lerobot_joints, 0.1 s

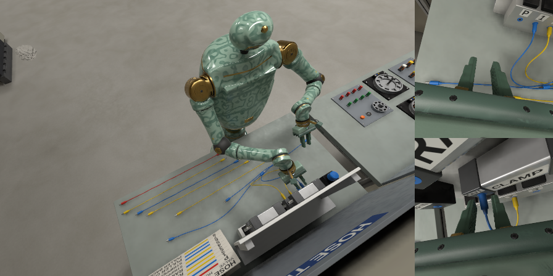R joints 36 0 -37 86 36 -81 72, 572 18 182, 61 35 -71, 1 -90 -43, 26. L joints 25 47 -51 132 47 -103 94, 411 203 166, 61 -1 -79, -1 -100 0, 26. Torso joints 469. Base. Camera 629 -458 1132, -47 18 -86, 47 88 -6
{"right_j1.pos": 36.1, "right_j2.pos": 0.2, "right_j3.pos": -36.9, "right_j4.pos": 86.1, "right_j5.pos": 36.3, "right_j6.pos": -81.3, "right_j7.pos": 72.2, "right_grip.pos": 24, "left_j1.pos": 25.5, "left_j2.pos": 46.6, "left_j3.pos": -50.7, "left_j4.pos": 132.1, "left_j5.pos": 47.0, "left_j6.pos": -103.0, "left_j7.pos": 93.7, "left_grip.pos": 23, "t1.pos": 469.3, "forward.pos": 0.0, "left.pos": 0.0, "turn_left.pos": 0.0}

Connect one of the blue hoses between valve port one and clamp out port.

{"right_j1.pos": 35.2, "right_j2.pos": 0.3, "right_j3.pos": -37.0, "right_j4.pos": 88.0, "right_j5.pos": 35.7, "right_j6.pos": -82.5, "right_j7.pos": 73.1, "right_grip.pos": 24, "left_j1.pos": 25.2, "left_j2.pos": 46.4, "left_j3.pos": -50.5, "left_j4.pos": 132.4, "left_j5.pos": 47.1, "left_j6.pos": -104.3, "left_j7.pos": 95.0, "left_grip.pos": 23, "t1.pos": 469.3, "forward.pos": 0.2, "left.pos": 0.1, "turn_left.pos": 0.0}
